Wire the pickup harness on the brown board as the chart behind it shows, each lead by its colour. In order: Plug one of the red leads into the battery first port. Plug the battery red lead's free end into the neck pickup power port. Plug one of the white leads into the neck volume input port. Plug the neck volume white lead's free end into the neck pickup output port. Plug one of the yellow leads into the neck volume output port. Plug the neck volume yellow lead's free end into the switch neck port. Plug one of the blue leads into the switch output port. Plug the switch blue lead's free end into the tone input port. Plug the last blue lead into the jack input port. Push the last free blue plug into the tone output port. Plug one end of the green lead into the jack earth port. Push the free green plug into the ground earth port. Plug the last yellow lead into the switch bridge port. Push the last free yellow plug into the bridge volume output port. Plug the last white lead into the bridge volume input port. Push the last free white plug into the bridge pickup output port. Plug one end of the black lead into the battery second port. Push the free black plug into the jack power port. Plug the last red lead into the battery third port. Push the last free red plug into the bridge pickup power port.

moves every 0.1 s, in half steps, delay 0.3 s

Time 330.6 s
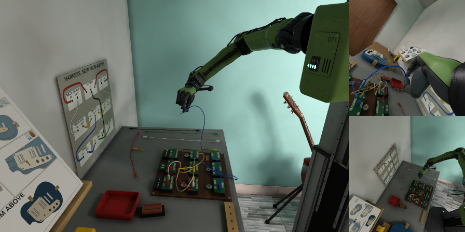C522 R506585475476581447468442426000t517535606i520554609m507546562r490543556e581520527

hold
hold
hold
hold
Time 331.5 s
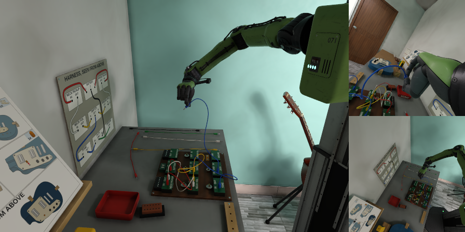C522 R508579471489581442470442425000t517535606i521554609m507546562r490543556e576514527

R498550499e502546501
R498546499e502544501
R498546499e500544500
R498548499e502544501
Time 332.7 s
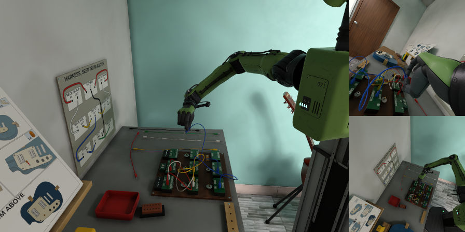C522 R508609471488581442469442425000t517535606i521554609m507546562r490543556e576542527

hold
hold
hold
R504480487497494491500
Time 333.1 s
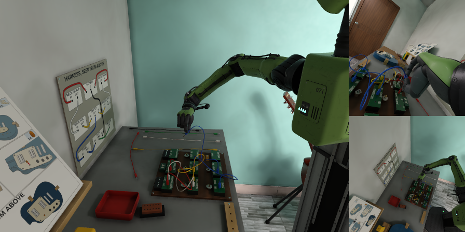C522 R508611471489581442470442425000t517535606i521554609m507546562r490543556e576546527

R511458472496488480500
R519448460495484474500
R525446453497482470500t503512494i501489492
R530446449498482466500
R533446447500484466500
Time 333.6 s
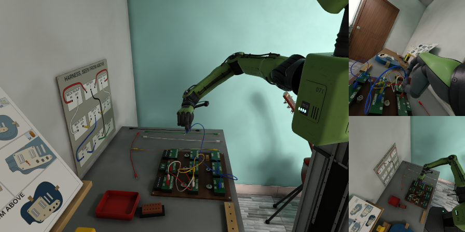C522 R510605467500580440468443424000t517535606i521554609m507546562r490543556e572540526

R531440445504484468500t502514492i503487491
R531434445507484469500t502516491i503485490
R531426445512486468500t502518489i504484488
R533420445516488469500t502520488i504482487
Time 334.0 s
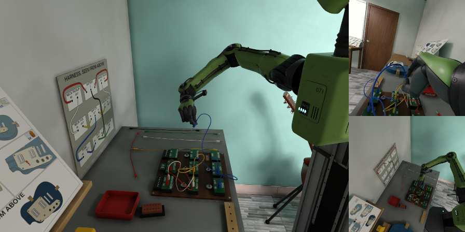C522 R517594457524577441465450421000t519535607i519554608m507546562r490543556e568532524

R534422443521492473500t503522486i505481485
R536428444524498476500
R536452450525504478500
R532478455525508480500
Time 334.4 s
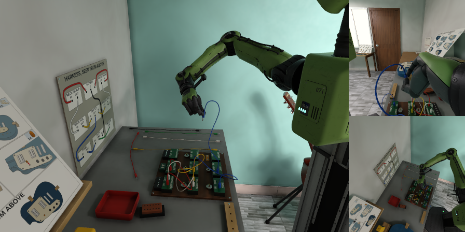C522 R524578445548573452464466413000t518535607i519554608m507546562r490543556e562517519

R523498465521512486500
R514510475516510490500t502520488i504482487
R506510487508506494500t501515491i503485490r500500499
Rt500510494i502489493m500500499
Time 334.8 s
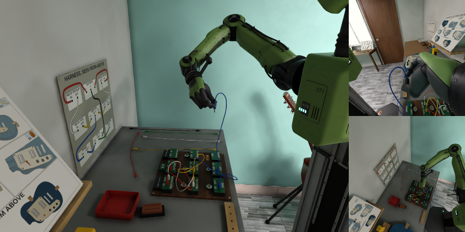C522 R533567434560572466459491409000t519535607i519554608m507546562r490543556e562501511

R500500500t501510495i502490494
hold
Rm500500501
hold
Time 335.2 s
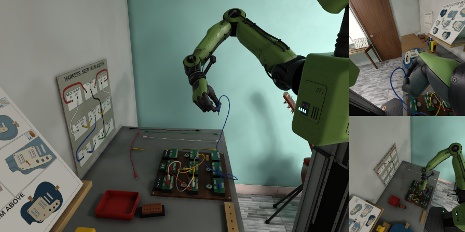C522 R535568431562572468454500411000t518535606i520554608m507546562r490543555e561497509

R500508500e500510500
R500522500e500522500
R500532500e500534500
R500542500e500540500
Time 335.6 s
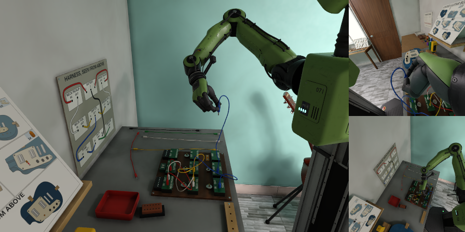C522 R535568431562572468454499411000t517535606i519554609m507545562r490543555e561497509

R501550498e496544499
R501550498e496544499
R498544499e500542500
R498542499e500542500
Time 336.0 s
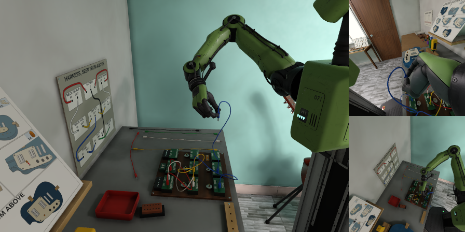C522 R535575431562572468454499411000t517535606i519554608m507546562r490543555e560504509

R500542500e500542500
R501542498e500542500
R501540498e500542500
R500540500e500540500
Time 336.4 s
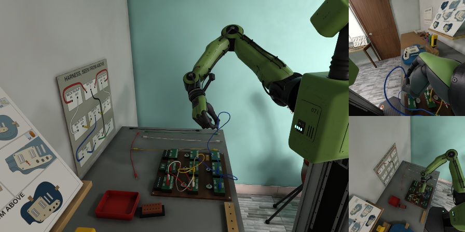C522 R535586431562572468454499411000t517535606i519554609m507546562r490543555e560514509

R500540500e500540500
R498540499e500540500
R499540498e500540500
R501540498e500540500
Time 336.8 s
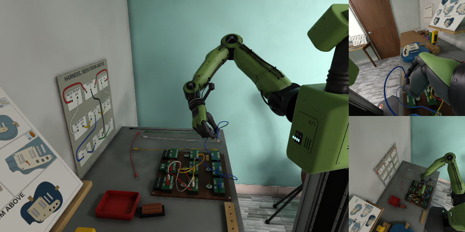C522 R535595431562572468454499411000t517535606i519554609m507546562r490543555e560523509

R501540498e500540500
R500538500e502540501
R500530500e506536500
R500518500e506524500
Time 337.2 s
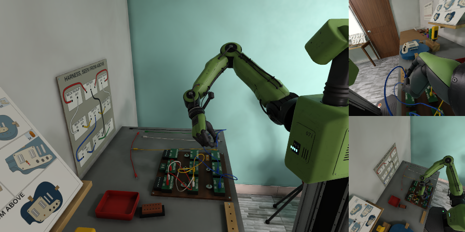C522 R535604431562572468454499411000t517535606i519554609m507546562r490543555e560532509

hold
R501500498
hold
hold
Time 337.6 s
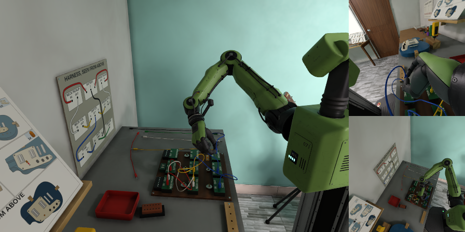C522 R535611431562572468454499411000t517535606i519554609m507546562r490543555e561540509

R501532498500502500500
R502564499499504502500
R502584499499506504500
R504590499500508508500t501512494i503488492
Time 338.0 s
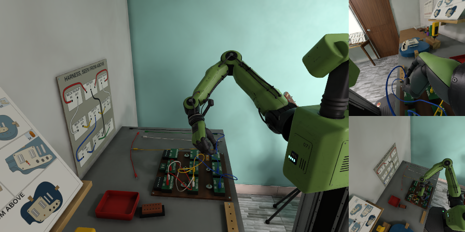C522 R535611431562572468454499411000t518535606i519554609m507546562r490543555e560541509

R511574493501510509500t501514492i503486490r500500501
R516552488502508507500t502516491i504484489
R516532488503504505500t502518489i504482487
R514518490501502504500i504483487
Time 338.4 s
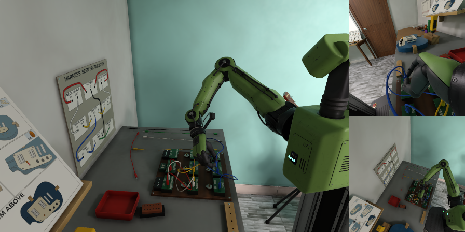C522 R535628431559573465451497413000t517535606i519554609m507546562r490543555e555549510

R508508494t502513493i503487491m500500499r500501499
Rt502511494i502489493
Rr500500499
hold
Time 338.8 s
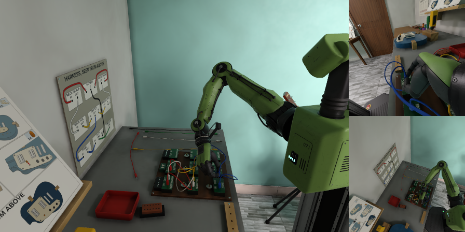C522 R539636428554576463447496415000t517535606i519554609m507546562r490543556e554553512

hold
hold
hold
R500502500
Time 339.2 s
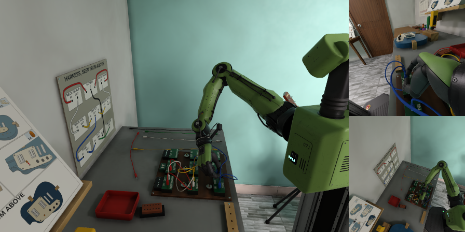C522 R539636428554576463447496415000t517535606i520554609m507546562r490544555e554553512

hold
hold
hold
hold
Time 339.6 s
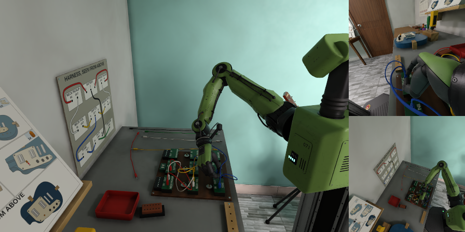C522 R539636428554576463447496415000t517535606i520554609m507546562r490544555e554553512

R498506499503506497500
R496510501506508494500
R498510501504506495500
R500510500502504499500
R500510500500504500500
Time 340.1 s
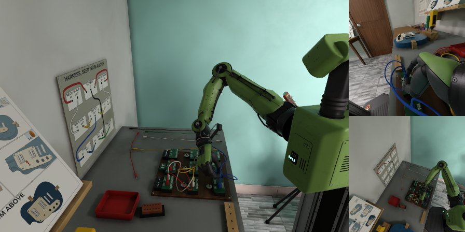C522 R539637428554576463446497416000t517536606i520554609m507546562r490544555e554554512

R500508500499504502500
R500508500499504502500
R500508500500504500500
Rt501513494i501487492m500500501r500500501
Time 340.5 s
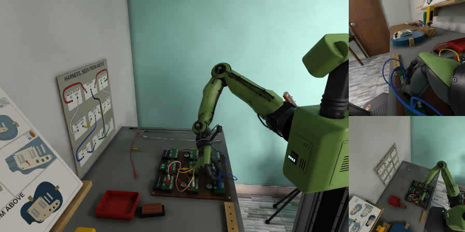C522 R538640429554575462442500419000t517536606i520554609m507546562r490544555e553555512

Rt502515492i502485490
Rt502517490i502483488
Rt503519488i504482486
Rt503521487i504480485
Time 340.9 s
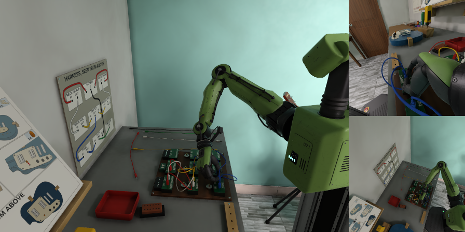C522 R538640429553575460440500420000t518535606i520554609m507546562r490544555e554556512

R501502498500502500500t503522486i504479484
R501504498i505479484
R502506499500502500500i505479483
R501508498500504500500
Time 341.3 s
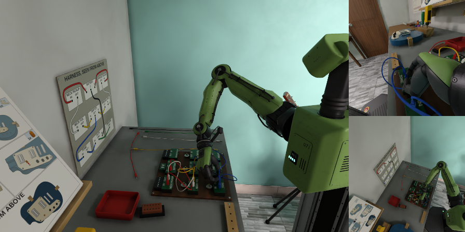C522 R538641429553575461440500420000t517535606i519554609m507546562r490544556e554556512

R500508500
hold
hold
hold
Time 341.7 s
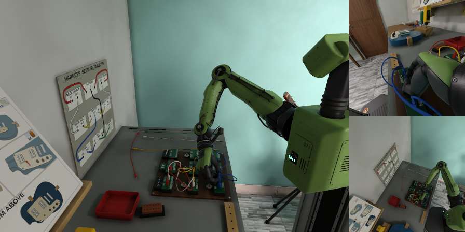C522 R538641428552575460439500421000t517535606i519554609m507546562r490544556e554557513

R502508501500502500500
R502512501500504500500
R502516501500506500500
R502514501
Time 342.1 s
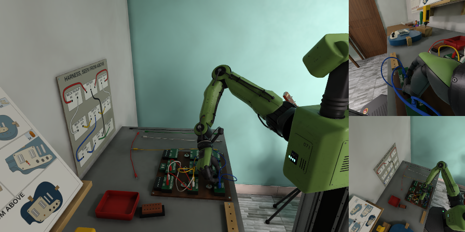C522 R538641428552575459438500421000t517535606i519554609m507546562r490544556e554557513

R502514501499506502500
R502516501
R502516501
hold
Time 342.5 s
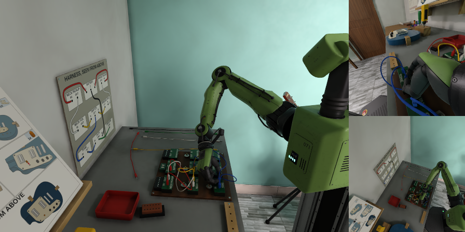C522 R538643428551575458436500423000t517535606i519554609m507546562r490544556e554558513

hold
hold
hold
hold
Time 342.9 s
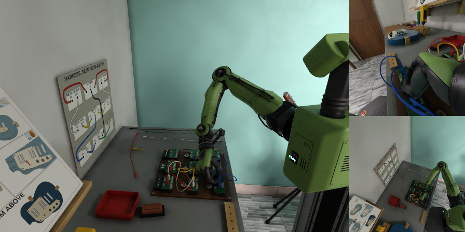C522 R538643428550576457435500424000t518534606i519554609m507546562r490544556e554559514

hold
hold
R500508500i505479485
R499504498500500500500t502516492i503487490m500499503r500498502
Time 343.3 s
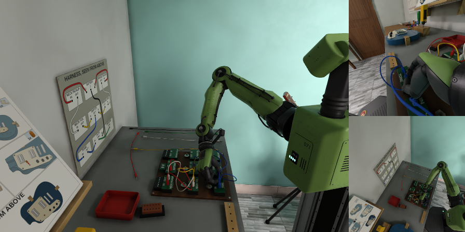C522 R538643428550576457435500424000t518534606i519554609m507546562r490544556e554558514

R499502498t500505498i500500496m500498507r500499505
Rt500501500i500505499m499498510r500497507
R496498501497500497500t500494502i499512500r500499506
R492492506495500494500t499493502i498512501m500500505r500499505
R487484509494498492500t499494501i499506500
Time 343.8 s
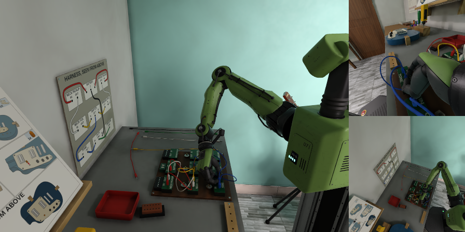C522 R538643428550576458436500423000t518534606i519554608m507544566r490542558e554558513

R483476514494498492500t500499499
R474470515495498494500t500502498i500499500
R466466517i500499500
R456458514501500502500
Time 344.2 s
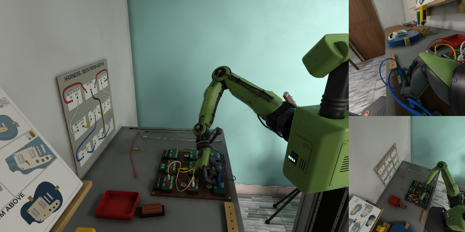C522 R536640430554572456436501423012t517527608i517566608m506543574r490541565e555558514

R450450512504502507500
R443444508509504513500
R441438503514506517500
R444436498515508519500
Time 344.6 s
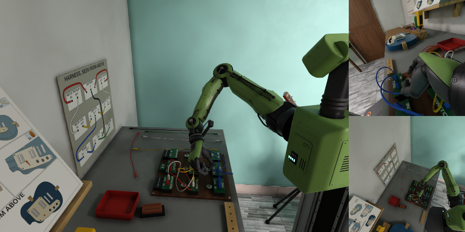C522 R529633433555571456437500423010t517529606i517565608m507543574r490541566e556554513

R454444494513508521500
R474466496509506513500
hold
hold
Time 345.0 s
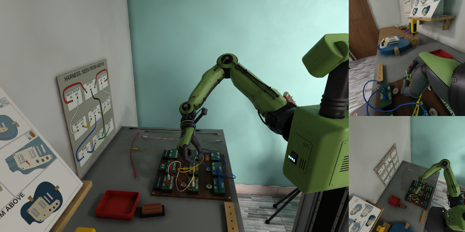C522 R515618434542582461433499426009t517529606i517565608m507543574r490541566e558539506

R500502500
hold
hold
B501500500
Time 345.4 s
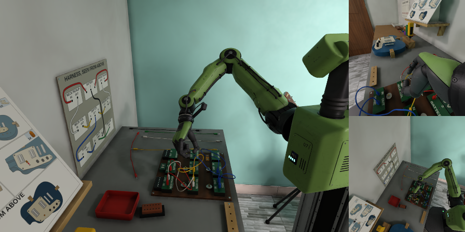C522 R512616433538585463432499427009t517529606i517565608m507543574r490541566e559537506

B509500497
B523500491
R494502498500500500500 B537499483
B543499478
B538499480
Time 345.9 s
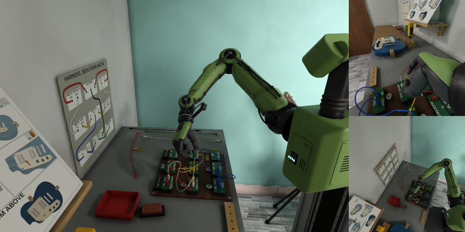C522 R512615433538585463432498427009t517529606i517565608m507543574r490541566e557537505

B524499485
hold
hold
hold
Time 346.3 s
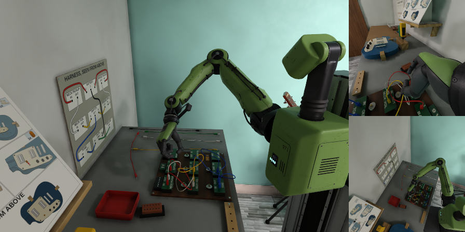C522 R495616433537585461429499429009t517529606i517565608m507543574r490541566e545537504

hold
hold
hold
hold
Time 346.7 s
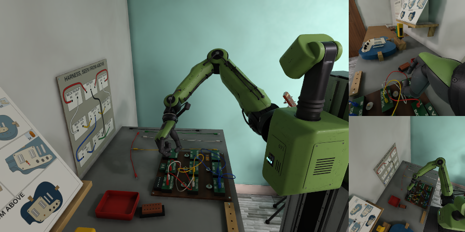C522 R495616435536585461428498431009t517529606i517565608m507543574r490541566e545537505

hold
hold
R500498500 B500500500
R500492500e500494500
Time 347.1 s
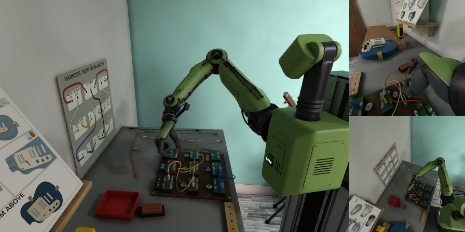C522 R494616435536585461428498431009t517529606i517565608m507543574r490541566e544537505

R500484500e500484500
R500476500e500474500
R500468498e500468500
R500460498e502462500
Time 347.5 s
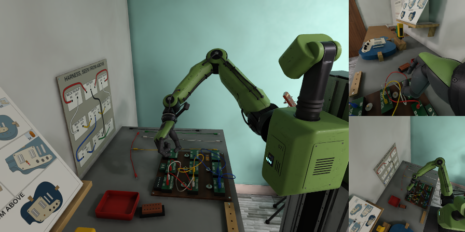C522 R494615435536585461428498431009t517529606i517565608m507543574r490541566e544537505

R502452500e502458499
R502450500e502454500
R500454500e500456500
R500456500e500458500
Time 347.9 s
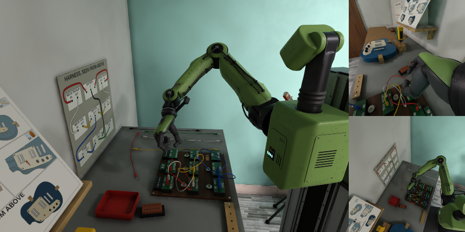C522 R494608435536585461428498431009t517529606i517565608m507543574r490541566e544530505

R500458500e500458500
R500458500e500458500
R502458500e500458500
R502454500e500456500
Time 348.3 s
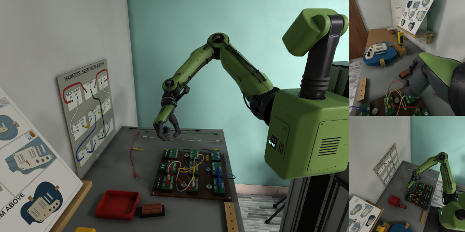C522 R494597435536585461428498430009t517529606i517565608m507543574r490541566e545520505

R500454500e500456500
R500454500e500456500
R502456500e500456500
R502456500e500458500
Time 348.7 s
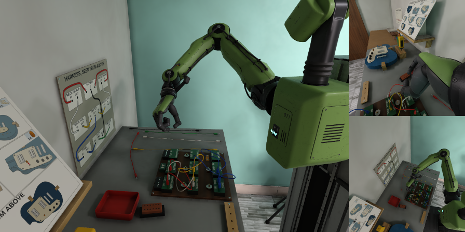C522 R494587435536585461428498430009t517529606i517565608m507543574r490541566e545510505

R500458500e500458500
R500458500e500458500
R502458500e500458500
R502456500e500456500
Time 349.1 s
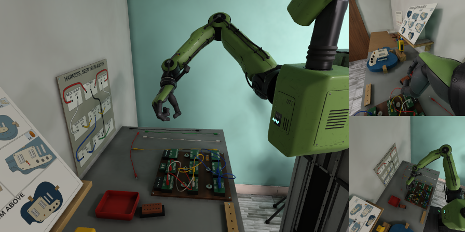C522 R494577435536585461428498430009t517529606i517565608m507543574r490541566e545500505

R500456500e500456500
R500454500e500456500
R500454500e500456500
R500454500e500456500
